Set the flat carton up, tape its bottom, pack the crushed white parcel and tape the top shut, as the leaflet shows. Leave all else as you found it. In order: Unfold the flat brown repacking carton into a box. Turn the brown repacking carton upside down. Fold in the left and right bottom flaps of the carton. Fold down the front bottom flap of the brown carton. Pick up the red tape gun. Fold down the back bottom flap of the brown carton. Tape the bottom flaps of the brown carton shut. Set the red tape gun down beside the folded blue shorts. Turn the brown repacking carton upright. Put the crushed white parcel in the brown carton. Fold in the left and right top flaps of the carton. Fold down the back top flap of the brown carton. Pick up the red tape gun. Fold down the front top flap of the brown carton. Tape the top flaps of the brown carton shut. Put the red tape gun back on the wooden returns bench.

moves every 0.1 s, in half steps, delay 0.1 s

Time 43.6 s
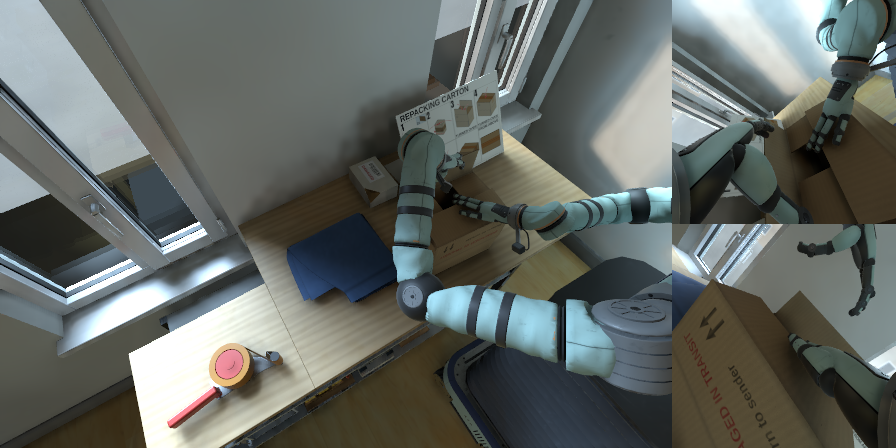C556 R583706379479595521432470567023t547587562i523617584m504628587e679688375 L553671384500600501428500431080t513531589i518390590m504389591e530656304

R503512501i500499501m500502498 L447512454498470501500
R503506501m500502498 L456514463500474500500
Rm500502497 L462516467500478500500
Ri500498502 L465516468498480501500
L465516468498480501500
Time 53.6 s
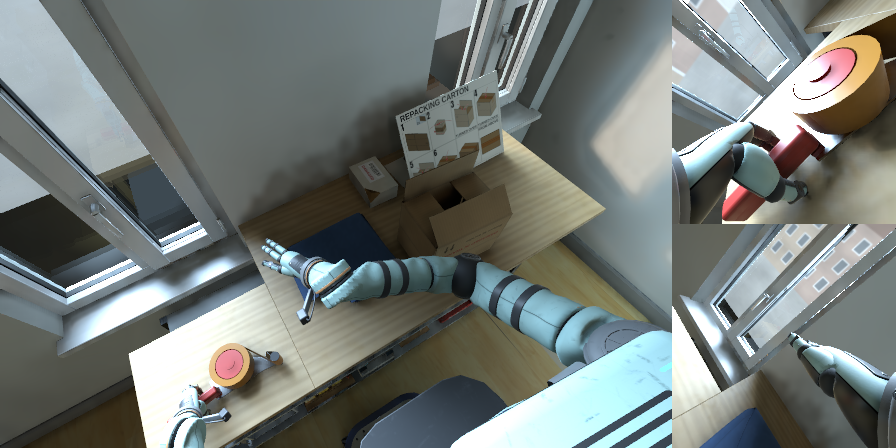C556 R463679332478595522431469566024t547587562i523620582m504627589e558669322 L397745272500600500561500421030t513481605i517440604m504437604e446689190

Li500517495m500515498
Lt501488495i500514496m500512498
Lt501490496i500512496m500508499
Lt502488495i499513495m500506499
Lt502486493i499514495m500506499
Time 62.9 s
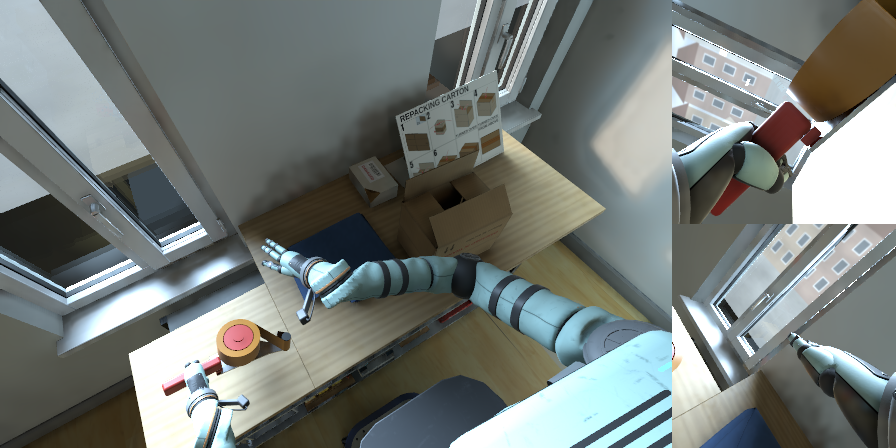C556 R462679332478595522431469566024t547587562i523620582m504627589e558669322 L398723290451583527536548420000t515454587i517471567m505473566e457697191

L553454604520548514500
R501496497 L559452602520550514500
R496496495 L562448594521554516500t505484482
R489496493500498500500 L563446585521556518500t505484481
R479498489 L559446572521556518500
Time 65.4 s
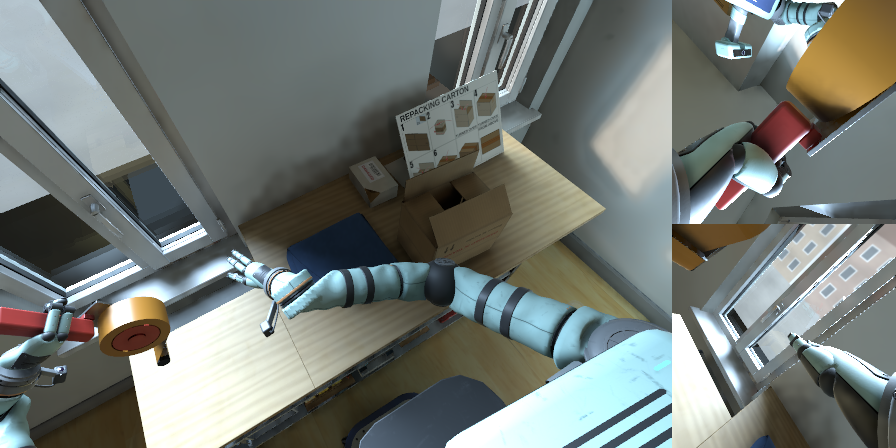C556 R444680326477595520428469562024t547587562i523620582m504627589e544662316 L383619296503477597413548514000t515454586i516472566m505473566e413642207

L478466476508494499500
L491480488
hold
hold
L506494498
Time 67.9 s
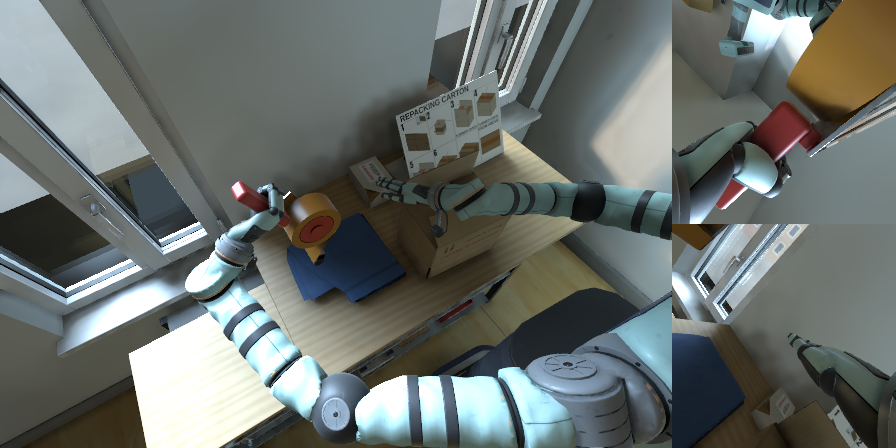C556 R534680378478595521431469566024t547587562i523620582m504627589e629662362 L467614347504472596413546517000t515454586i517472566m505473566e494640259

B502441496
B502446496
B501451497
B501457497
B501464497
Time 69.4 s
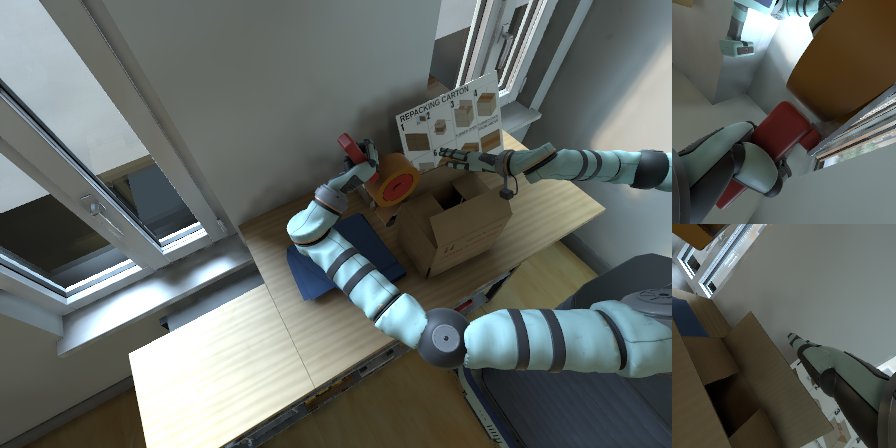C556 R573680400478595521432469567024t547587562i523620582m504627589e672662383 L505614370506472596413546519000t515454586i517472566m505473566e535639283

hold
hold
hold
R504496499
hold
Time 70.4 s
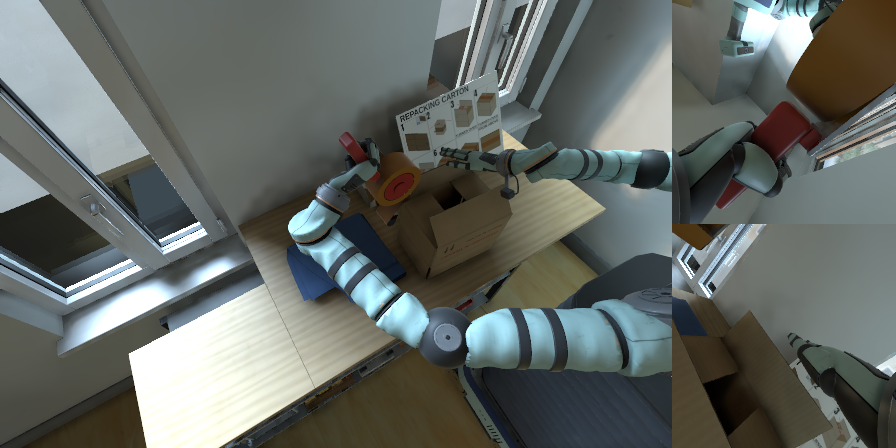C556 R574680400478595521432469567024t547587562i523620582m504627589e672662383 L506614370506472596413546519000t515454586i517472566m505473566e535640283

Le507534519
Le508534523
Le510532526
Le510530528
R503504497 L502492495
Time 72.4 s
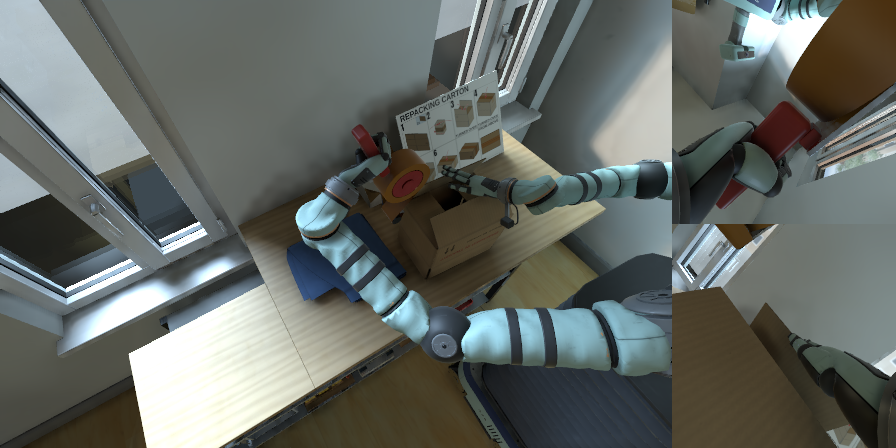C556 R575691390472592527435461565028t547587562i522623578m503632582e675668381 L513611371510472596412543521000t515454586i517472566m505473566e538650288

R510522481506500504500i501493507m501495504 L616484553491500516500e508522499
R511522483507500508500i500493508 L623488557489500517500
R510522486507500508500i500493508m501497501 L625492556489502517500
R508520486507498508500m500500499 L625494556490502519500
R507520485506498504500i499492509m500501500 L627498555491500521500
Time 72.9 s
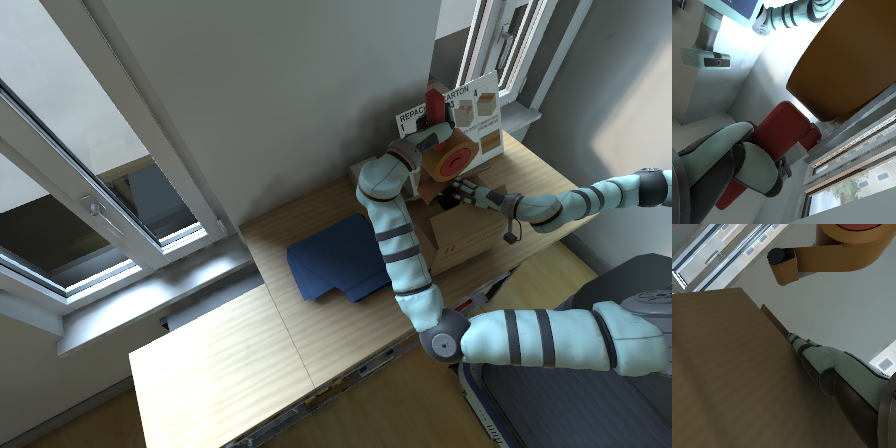C556 R576696387465587534438451561024t546587562i523622579m504626587e678674379 L545609387514482597406530519000t515454586i517472566m505473566e539655288

R510522486503500501500m499503499e502506495 L625502556489500521500
R510522486i500492509 L625506556487502522500
R508520488 L623512557487502522500
R507520491496500495500 L623516555487500524500e503462559
R508518493t501499501i499494506 L623518555486500525500e507454566
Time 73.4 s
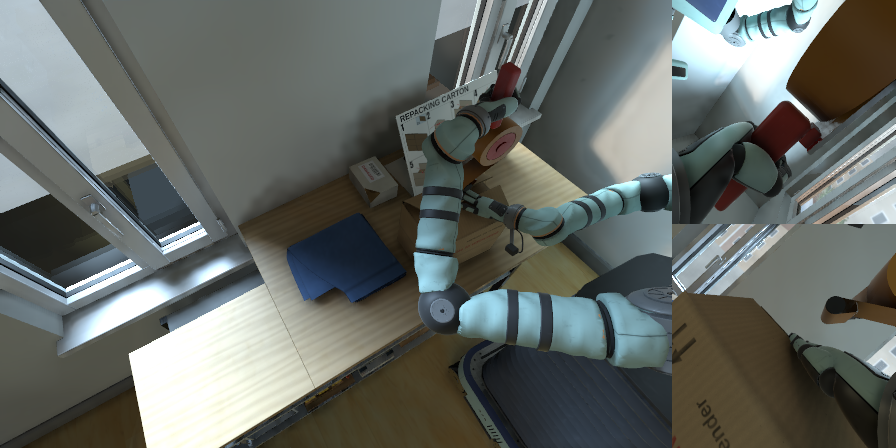C556 R578701383462585536439448560024t546588562i523620583m504629586e680676377 L578612402516494598402512517000t515454586i517472566m505473566e539648298

R508516493496500495500i499494506 L623524555484500527500
R508516493496500495500i498494506 L621528556484500527500
R508516493495500493500t501499501i498494505 L617538553485500529500
R508514493493500492500 L612546550484500532500
R508514493492500490500i499495505 L607556548480500533500t506484481e551436586
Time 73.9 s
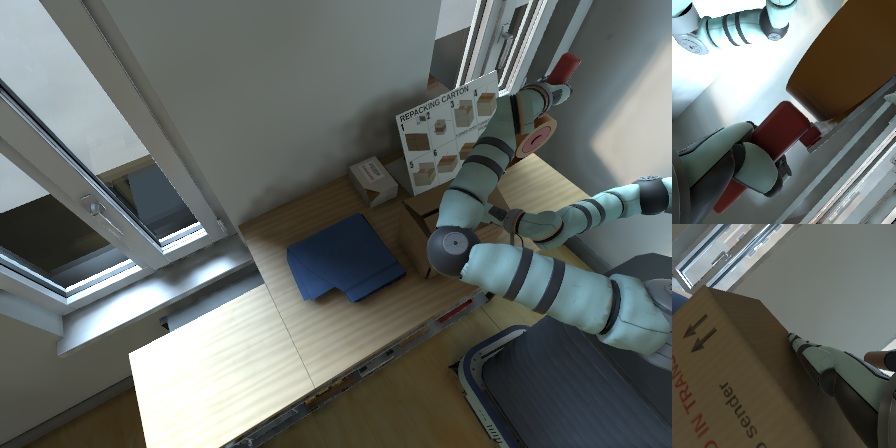C556 R579705381465588534437452561024t547587563i522619583m504629586e680678376 L611622418516509598402489517000t515454586i517472566m505473566e543633318

R508512493492500490500 L605564547481500535500t507484481
R506512493490500489500 L601572544480500537500
R506514493490500489500t499500500i499494506 L594580542480500537500
R506514493489500487500 L587588538478498540500
R506514493489500487500i500493507 L579594535477498542500
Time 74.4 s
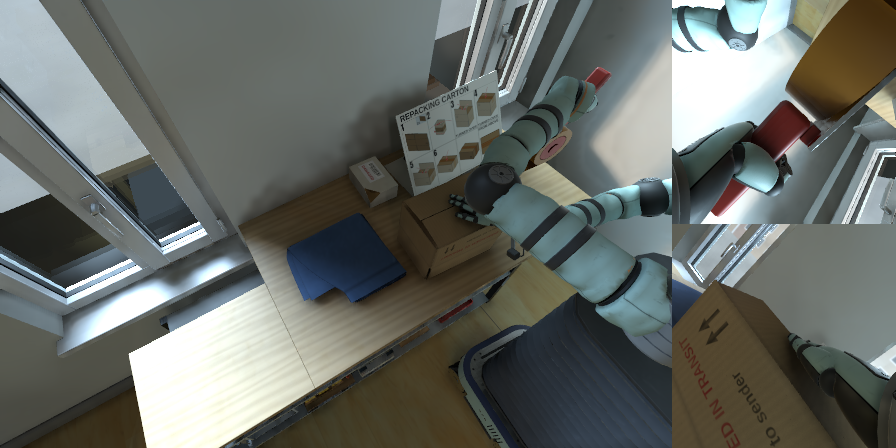C556 R580708379472592527434461564025t547587562i522621581m504629585e680678375 L637644431511529595410462522000t516454586i517471566m505474566e561621340

R505512496490500489500t501500501e493492505 L567602531476498545500
R505512496491500488500t502499501e492486512 L556610524476498545500
R504512499492500490500i500493507m500498503e492486512 L542604516479500542500
Rt500500501i500493508e495488508 L530590512482500537500
R502510499495500493500 L520566508485498529500
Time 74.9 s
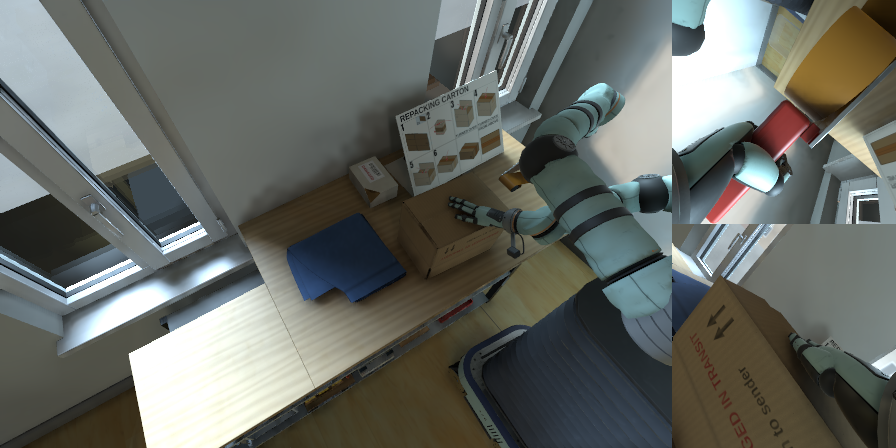C556 R581709378477595521432469567027t547588562i523622579m504632581e678676376 L653674438496548588430436531000t516454586i517471567m505474566e588621355

Rm500494507 L510540503490498519500
Rt501499502i499491510 L502518499493498511500
Ri499490510m500493508
Ri499490510 L499496496499500503500
Ri499490511 L499496496499500503500
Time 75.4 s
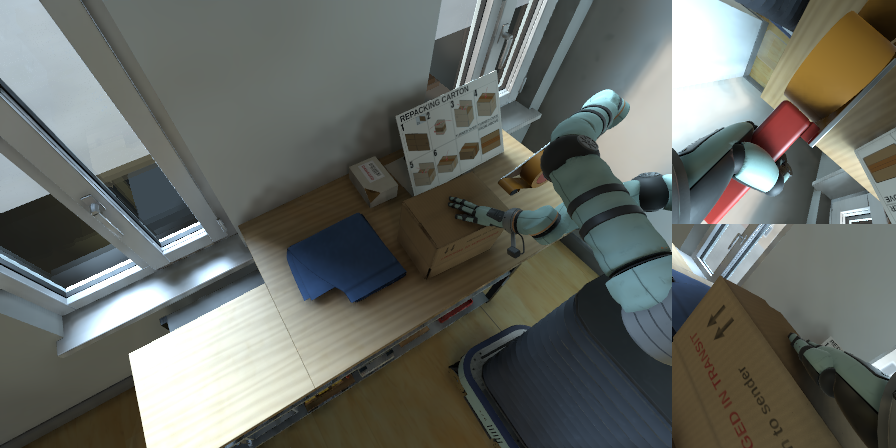C556 R581709378477595521432469567027t547587562i523622579m504632582e678676377 L655682439490551585437430534000t516454586i517471567m505474566e600624358

Ri499490511m499492508 L497498497497500503500
Ri499489511m499492509 L494504496498500505500
Ri499490510 L491516493498500505500
L483526487498500505500
Ri499489511m499491509 L473530484496500508500
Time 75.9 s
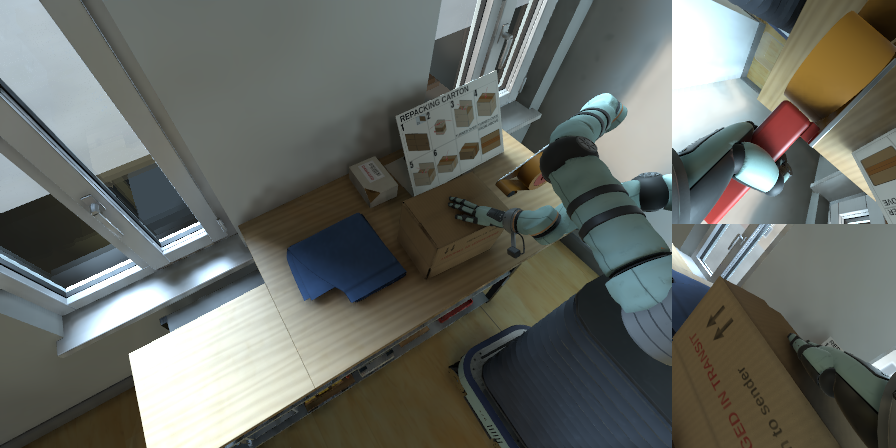C556 R581709378477595521432469566027t547587563i523622580m504631583e678675377 L654685438489551585439429535000t516454586i517471567m505474566e600625358

Rm499490510 L471532485494500513500
Rt500500501i499488511 L473534484492500518500
Rm500491510 L478528487490498525500
R502514499 L485520488487496528500
Rt501499500m500491510 L490514491485496529500
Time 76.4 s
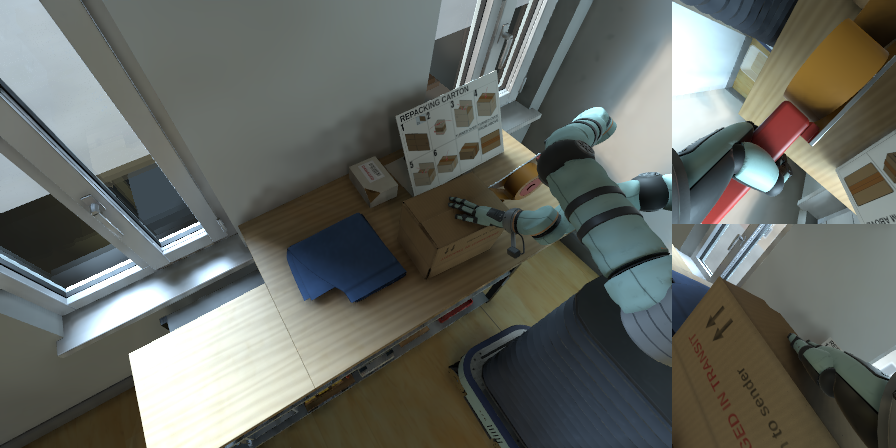C556 R581709378477595522432468566026t547587563i522621581m504630583e678675377 L646695435480553582450422538000t516454586i517471567m505474565e600627358

Rt500500501m500489511 L493510494487496528500
Ri499488511 L494506496491496521500
Rm499489512 L494502496492498514500t505484480
Ri499488511m499489512 L494498496495500508500
Rm499488512 Lt504483480
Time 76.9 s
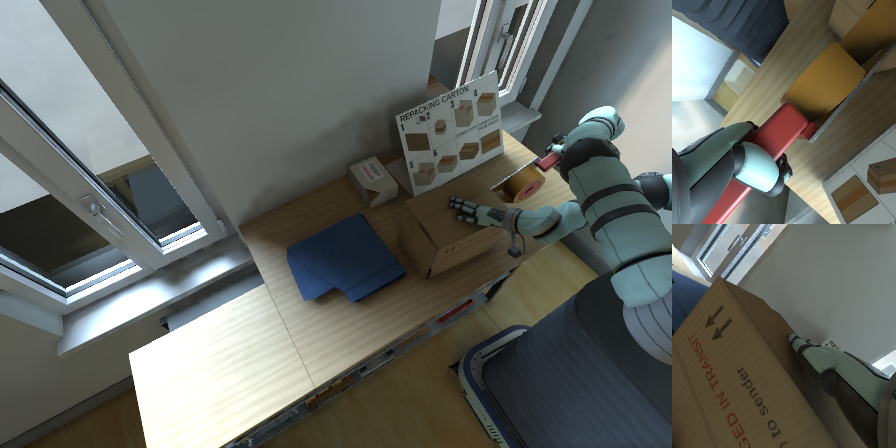C556 R581708378477595522432468566026t547587563i523620581m504630584e678675377 L645698434469555578462418543000t516454586i517471567m505474565e611628359

Ri498488512m499490510
Rt499500500
Rm498489511
Rm499488511 Le497508499
Rt499501500i499489510m499488512 L494494496498502505500
Rt500501500i499488511m499487512 L494492496
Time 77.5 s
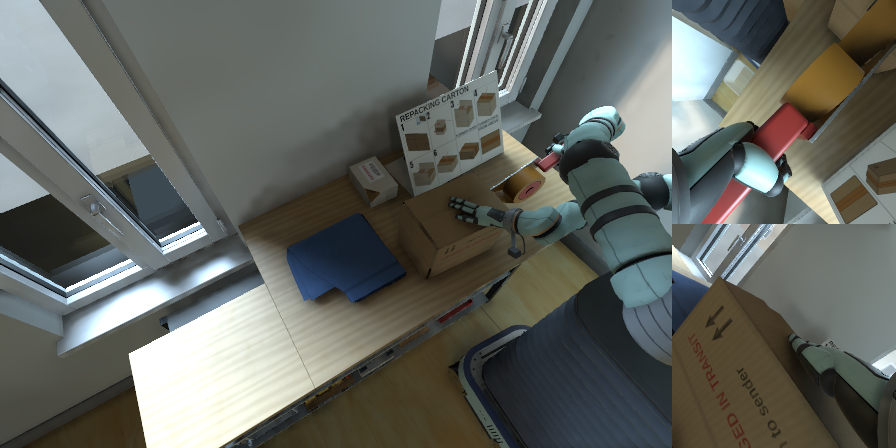C556 R581708378476595522432468566026t546587563i523621581m504630584e678675377 L645698434468555578463418543000t515454586i517471567m505474565e611628359

Ri499489510 L494486496496500506500e501500497
L494480496496500506500e502500499
Rt499500500 L494474496496500508500e501492497
Rt501500500 L494468496496502508500e504484499
Ri498489510m499487513 L496466495496502506500
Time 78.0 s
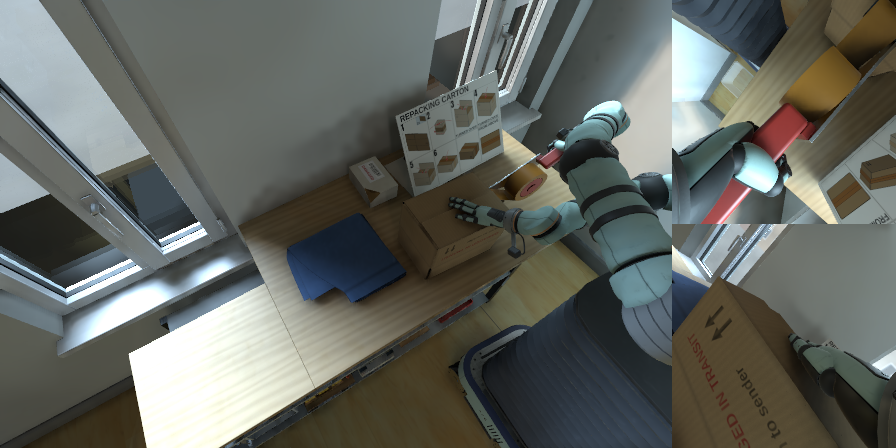C556 R581708378476595522432468566025t546588563i523620581m504630584e678676377 L645694434466554577465417543000t515454586i517471567m505474565e611628359

Rt501500500 L496464495
Rm498486513 L495466493t506483480
Rm498486513 L494468496500502496500
Rt501500500 L495470498504502488500
Ri498490510 L497474497509504478500
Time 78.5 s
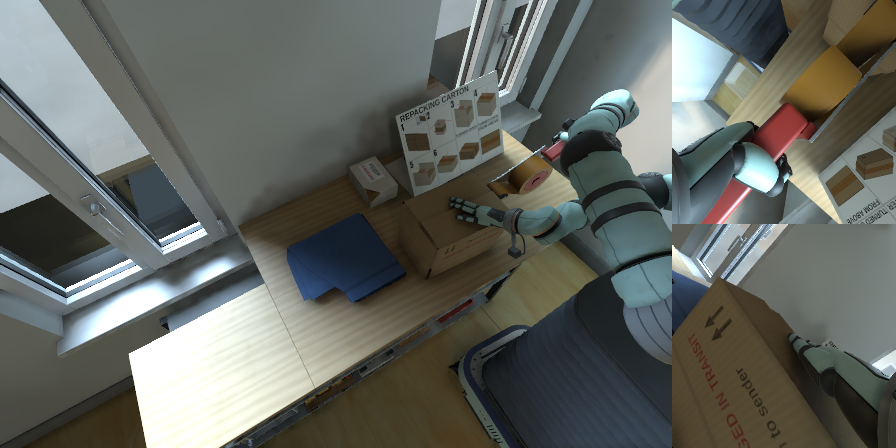C556 R581708378476595522432468566025t547587562i522620582m504629585e678676377 L645686434468554578463417543000t516454587i517471567m505474565e609623359

L499478496512504470500
Rm499486513 L497472497515504465500t505483480
Rt499500500 L492462496516504462500
Ri500490509 L486442490516504458500
Rm500485513 L478420487519504454500
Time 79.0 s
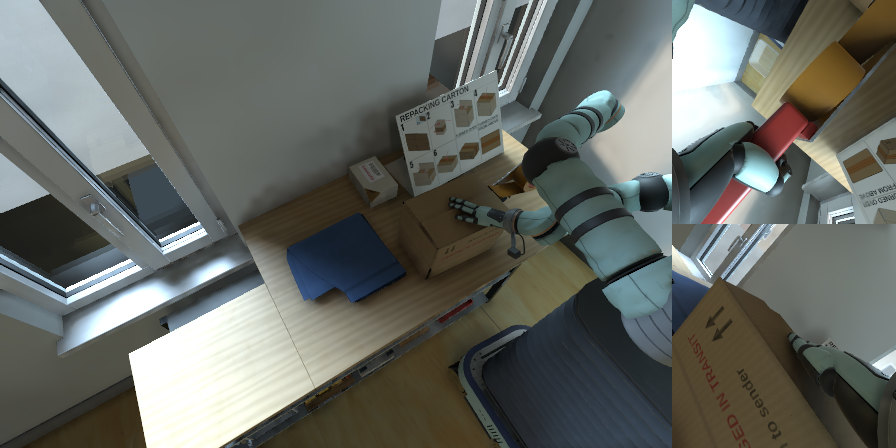C556 R581708378476595522432467566025t547587562i522620582m503629585e678676377 L645678434487550585439428533000t516454587i517471567m505474565e591623356

L466404483523502453500
L456396478523500453500
L447400473524502450500
Ri500491509 L438410470524502450500
L427422465524500450500e420550421
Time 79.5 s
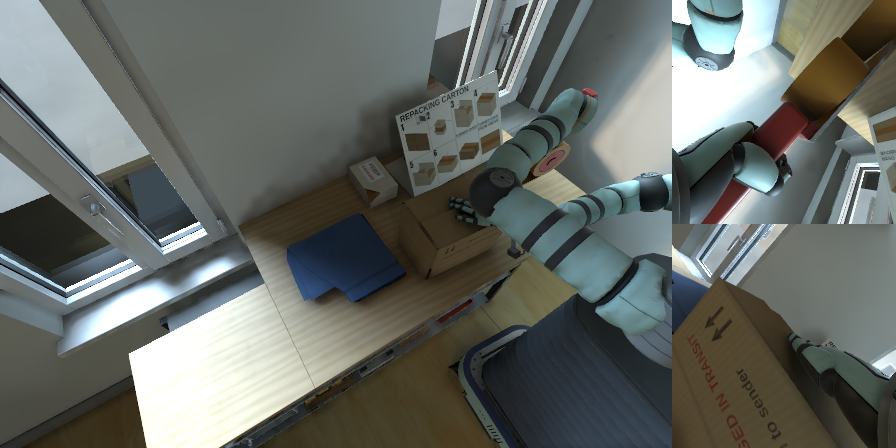C556 R581708378476595522432467566025t547587562i522620582m503629585e678676377 L634653428507532594413456521000t515454587i517471567m505474565e564628343

Rm500485513 L422432461526500450500e430560415
Ri500491509 L419444460526500450500e444572412
L415450459526500450500e464594413
Rm500485514 L412462458526500448500e490626416
Ri500491508 L407474456526500450500e520646422
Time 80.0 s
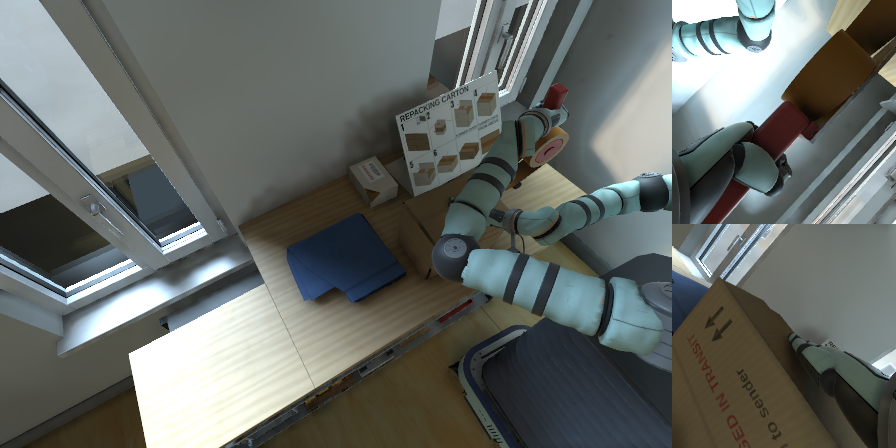C556 R581708378476595522432467566025t547587562i522620582m503629585e678676377 L613637418515506599401496516000t515454586i517471567m505474566e547645321

L402488455528498449500e546648430
L400500454526498450500e564634438
L400510454523498453500e568608447
Rt501500500m501484514 L407520456522496460500e561582456
Rt500500501i501492508 L425524464512496474500e536548465
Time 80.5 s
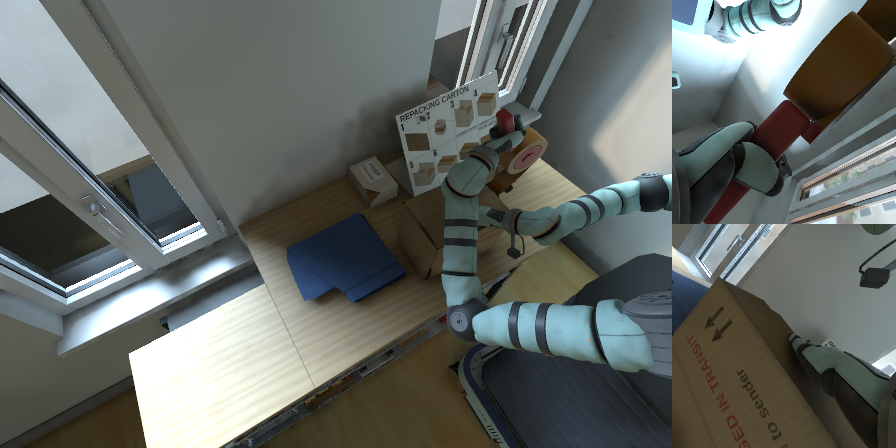C556 R581708378476595523432467566025t547587562i522620582m503629585e678676377 L586637405512479597408535519000t515454586i517471567m505474566e558679303

Rt499500500 L444524476503496490500e510518471
Rt499500500i501491509 L467518486492496507500e482490475
Ri500492508 L485512495484496521500e462470478
L492506496483498523500e454460481
Ri500492508 L492504496485498523500
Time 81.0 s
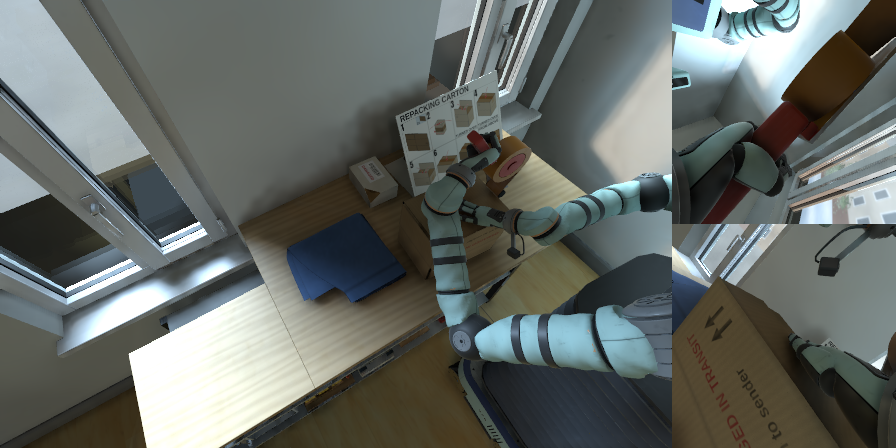C556 R581708378476595523433467566025t546587562i523620582m504629585e678676377 L576643401509483598407533514000t515454586i517471567m505474566e558682295

L487502494487500517500
L479500491492500512500
R503512501i500492508m501483515 L472500487
R503508501 L467502485
R503498501 L472502487
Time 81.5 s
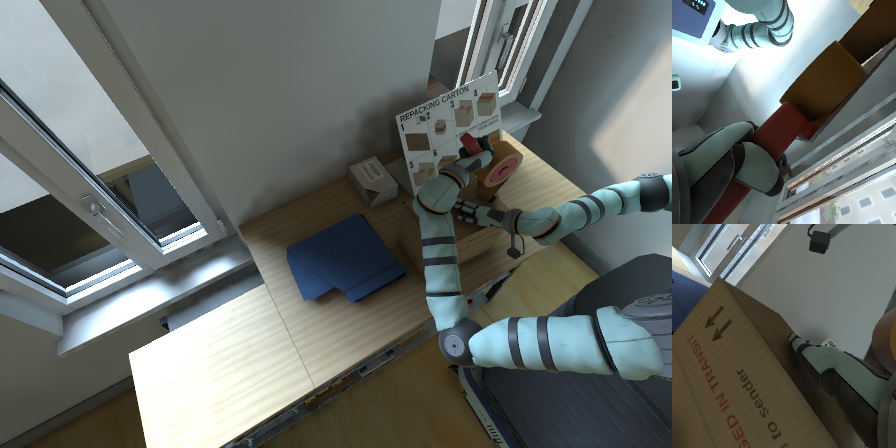C556 R581708378477595522432468566025t546587562i522620582m504629585e678676377 L570644398510491599404525512000t516454586i517471567m505474565e551675291

R504488499i500493507 L479500491
R509480495493500492500 L490500495501500502500
R514474486493500492500i500497503m500487511e499496503 L499498496
R524472468493500492500i500502498m500488509e500504496
R533476451493500492500i500505495m500492505e503516484
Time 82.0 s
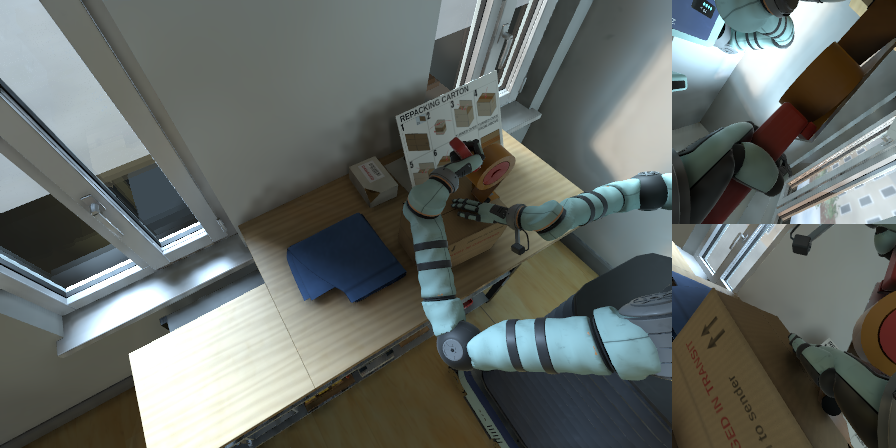C556 R583703376480596519431473567016t546587562i523613589m504617597e678675377 L566644396510490599404526512000t516454586i517471567m505474565e550675289

R536486446493500492500i500506494m500498501e504518482
R534498447493500494500i500505495e504508492
R527514458493500494500m499507495e503504497
R518526474m499509493
R508532488m500506495 L495500498
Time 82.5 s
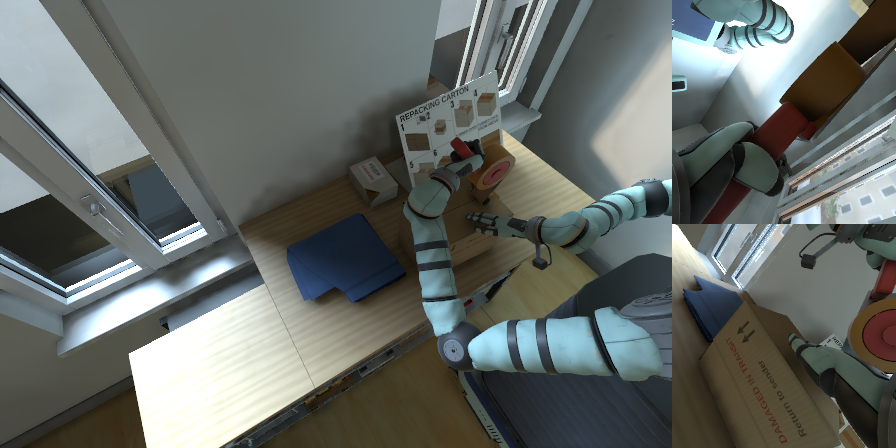C556 R590703364485598514430480568022t547587562i523621582m503622593e680678374 L566644396510490599404526512000t516454586i517471567m505474565e550675289

R504532499m501503497 L486500492
R503528501m502501499 L474500486498500501500
R501524502 L463500480
Rm503495507 L453502477500500500500
Ri500494508m503493510 L446502475
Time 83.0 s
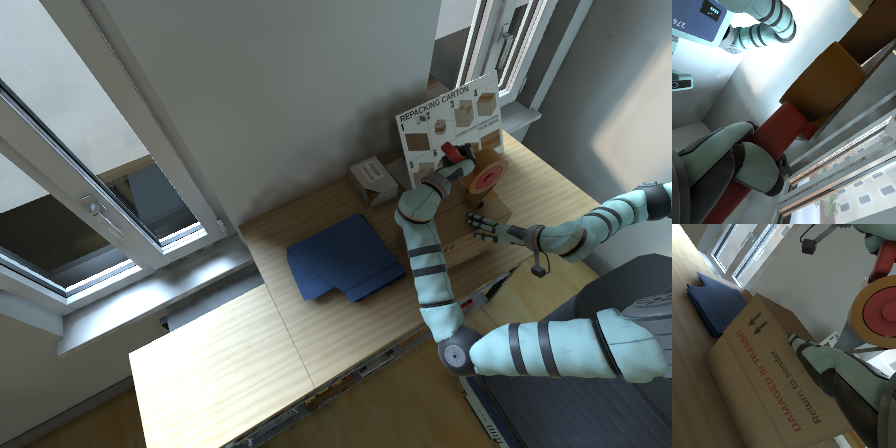C556 R591709363483597516431477568031t546587562i523626574m502636576e681680374 L558644392510490599404527512000t516454586i517471567m505474565e549674286

Ri500493509m504491512 L442502475501500502500
Ri500492510m504491511 L441500473500500500500
Ri500491510m504490512 L443500472
Ri500492509 L443500472501500502500
L443500472503500501500
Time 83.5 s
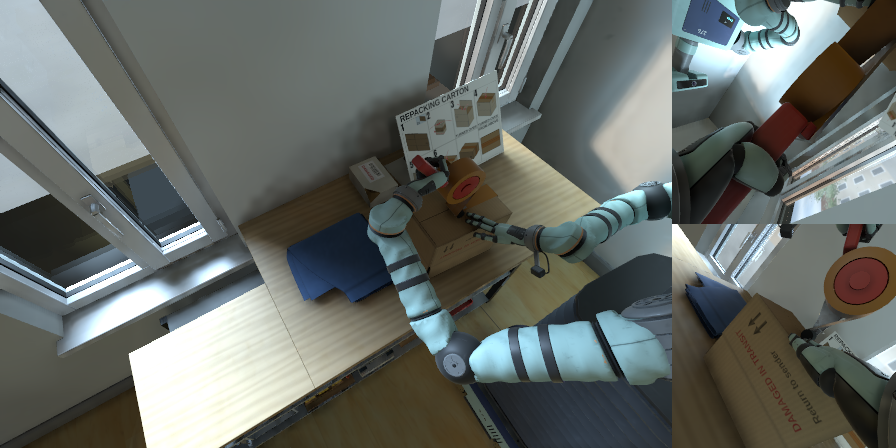C556 R591709363483597516431476568030t546587562i523625575m502635578e681680374 L544645385510489599405528513000t516454586i517471567m505474565e547671283

Ri500492510m504490512 L443500474500498500500
Ri500491510m505489513 L443500474500498500500
Ri499491511m505488514 L445500473
Ri499490511m505487515 L450500476500500500500
Ri499490512m505486515 L456500478502500499500
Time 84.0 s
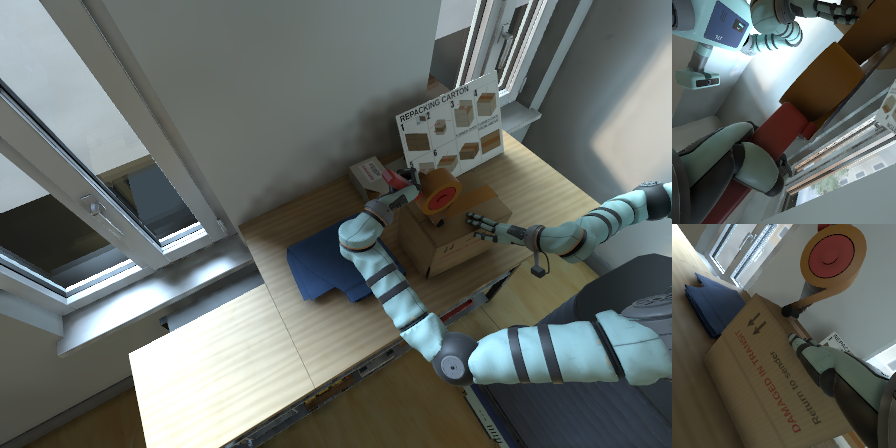C556 R591708363482597516431476568029t546587562i523624576m503634578e681680374 L528645378509488599406530513000t516454586i517471567m505474565e544666281

Ri499489512m505486516 L467498485505500496500
Ri499489512m505485516 L479496491507500489500
Ri499488512m505485516 L490492495512500481500
Ri499488512m505484517 L495490498516500475500
Ri498488513m505483517 L497488499521500471500
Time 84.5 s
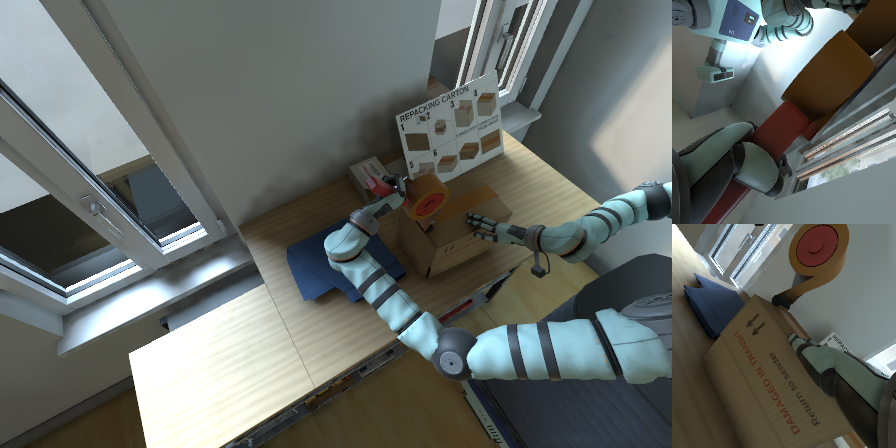C556 R591708363482597517431475568028t546587562i523623578m503633580e681680374 L521644374508479597410541516000t515454586i517471567m505474566e544666283

Ri498488513m505482518 L497486497522500468500
Ri498487513m504481518 L492484495522500468500
Ri498485514m504480519 L488482492521502469500
Rm504479519 L489482493514502475500
Rm505479519 L490484495509500484500
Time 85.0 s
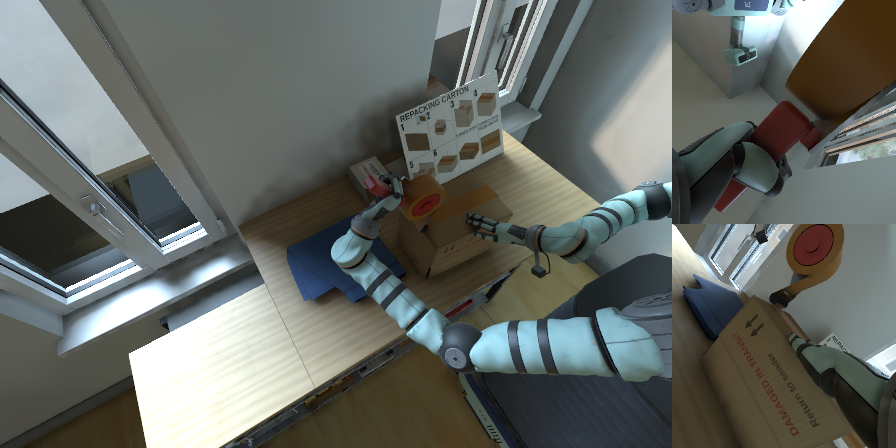C556 R591707363481597517431475568026t546587562i523621580m503631583e681680374 L518640372500460591425560527000t515454586i517472566m505474566e550674288

Ri498486513m505479519 L495490498505500492500
Rm505478519
Ri497486513m505479518 L501496502500498496500
Rm505480517 L501496502500498496500
Rm505479518 L500496500501500497500
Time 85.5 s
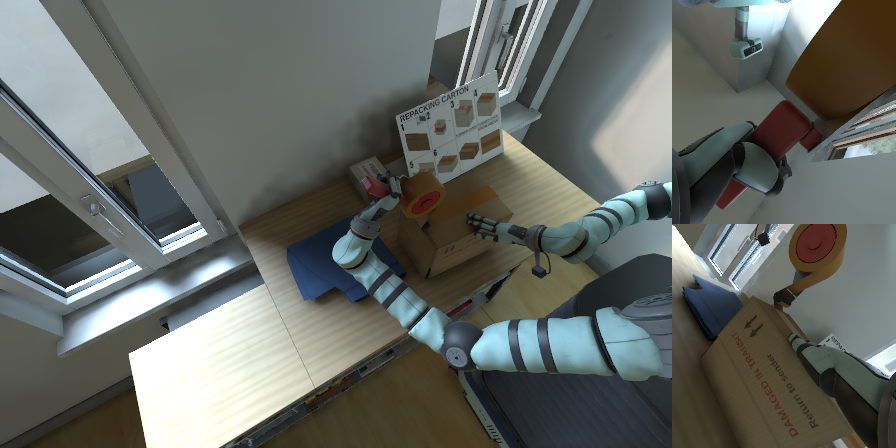C556 R591707363481597518431474568025t546587562i523620582m504630584e681680374 L517639372497457590428563528000t515454586i517472566m505474566e551675289

L500496500501500497500
L499498503500500496500
L490500497500500494500
Rm505479517 L479506491502498493500
Ri497487511 L468520484500498489500
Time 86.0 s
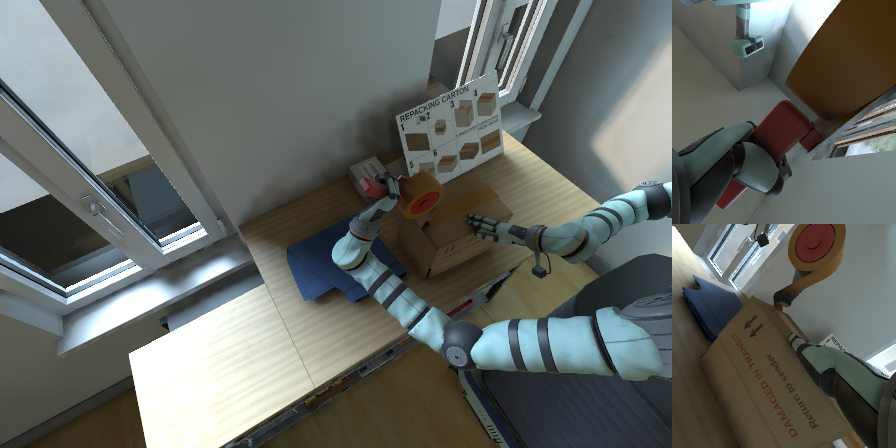C556 R591707363481596518431474568025t546587562i523620582m504630585e681680374 L516640371496456590429564529000t515454586i517472566m505474566e551675289

L461534482501498487500
Rm504478518 L465546485501498487500
L478552491502498489500
Ri497488511 L494544500502498489500
Rm505478518 L507532506504498488500
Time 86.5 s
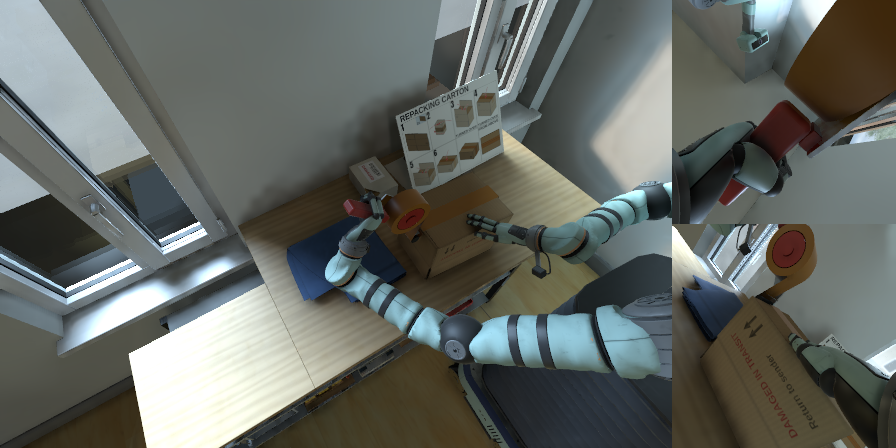C556 R591707363481596518431474568025t546587562i523620582m503629585e681680374 L508651367491455589435570529000t515454586i517472566m505474566e551675292

L511514507508498482500
Ri496489510m505477518 L508500505513498476500
L503496503516498473500
L500494500516498473500
L498494501511498479500
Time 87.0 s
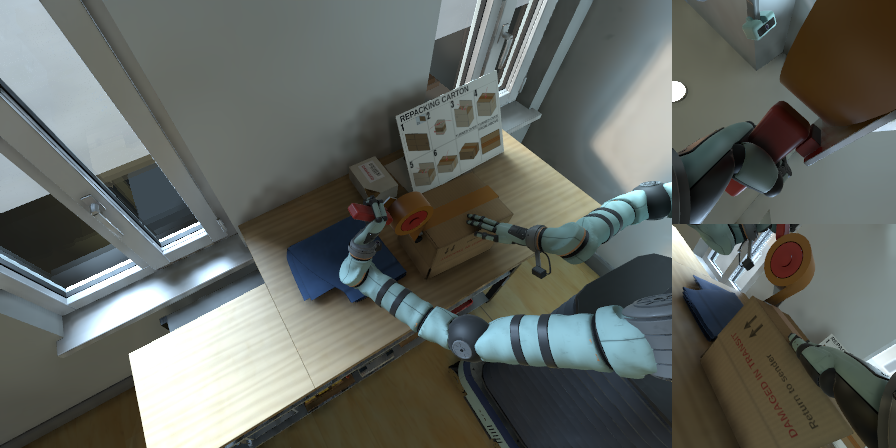C556 R591707363481596518431474568025t546587562i522620582m503629585e681680374 L509654368481449584447577536000t515454586i517471566m505473567e556681294

L499496503509498484500
L501496504506498487500t507483481
hold
Ri497490510m505476518
hold
L502498506505500490500
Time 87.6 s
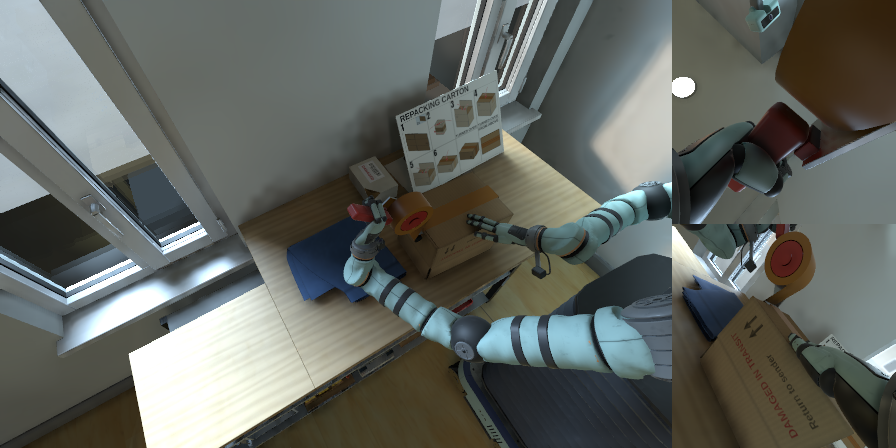C556 R591707363481596518431474568025t546587562i522620582m503629585e681680374 L508654367478447582451579538000t515454586i517471566m505473567e559683294

Ri497490509 L501500504
L502504506
Rm506476519 L502512506
L501520504
Ri498490509 L501522504
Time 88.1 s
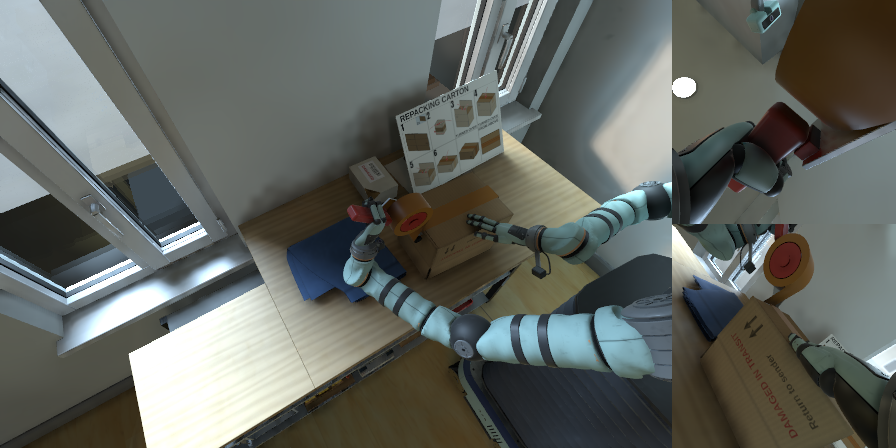C556 R591707363481596518431474568025t546587562i522620582m503629585e682680374 L508655367478447582451579538000t515454586i517471566m505473567e558682295

L500522504501498491500
L498512505499500498500
Ri497491509 L497498503495500504500
Rm505475519 L494470502490500512500
L496440500488500519500t505483481
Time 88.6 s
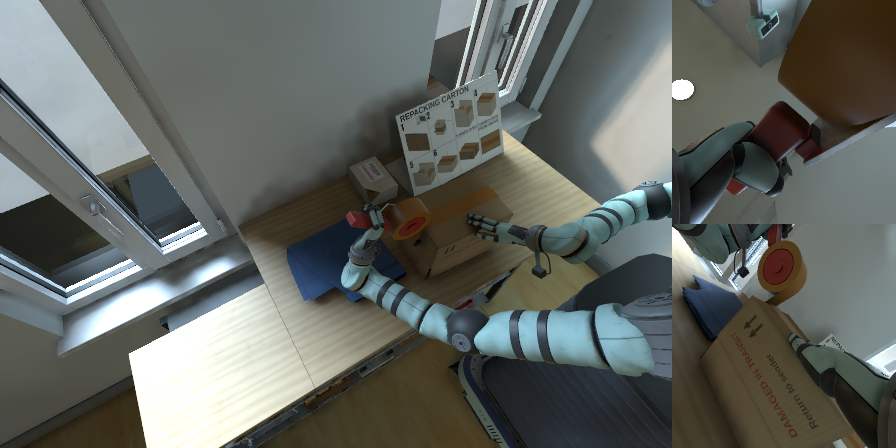C556 R591707363481596518431474568025t546587562i523620582m504629585e681680374 L507660367480448583448578536000t516454586i517471566m505473567e557680297

R502516499i497491509m505475520 L501414502486500525500
R502508499 L510394505484502527500e474476469
R502492499i496491508m505475519 L523380511486500525500t505483481e474476471
R504478499i496491507e487492500 L531374514489500521500
R505466496i497493505m504477516e484482508 L537386514490500519500
